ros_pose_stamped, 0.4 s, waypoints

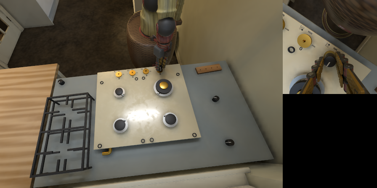R 306 -9 89, 1 0 -100, -53 85 0, 31. Base. Camera 781 -193 747, -42 5 -91, 18 98 -4
pose: {position: {x: 0.3061, y: -0.0086, z: 0.0893}, orientation: {x: -0.274, y: 0.962, z: -0.001, w: 0.005}}
gripper: {position: 0.0313}
base: {forward: 0.0000, left: 0.0000, turn_left: 0.000}

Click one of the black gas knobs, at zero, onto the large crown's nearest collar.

pose: {position: {x: 0.3062, y: -0.0085, z: 0.0848}, orientation: {x: -0.274, y: 0.962, z: -0.001, w: 0.006}}
gripper: {position: 0.0209}
base: {forward: 0.0001, left: 0.0000, turn_left: 0.000}
